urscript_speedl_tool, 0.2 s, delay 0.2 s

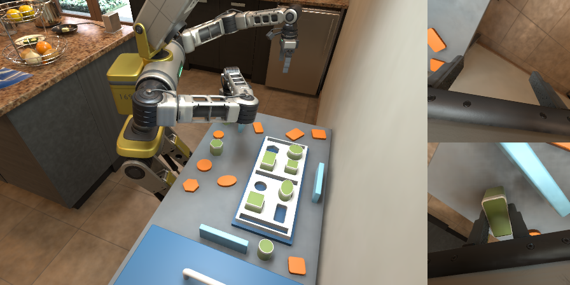R 70 728 978, -1 100 0, 56 1 -83, 31. L 313 535 1106, 0 100 0, 4 0 100, 110. Base. Camera 767, 0 68 74, 100 0 0

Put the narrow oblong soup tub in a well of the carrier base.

speedl(in_tool([-0.004, 0.004, -0.033, 0.00, 0.00, 0.00]), a=5) # right
rq_move(206) # right
speedl(in_tool([0.000, 0.000, 0.000, 0.00, 0.00, 0.00]), a=5) # left
rq_move(0) # left
set_base([0.000, 0.000, 0.00])
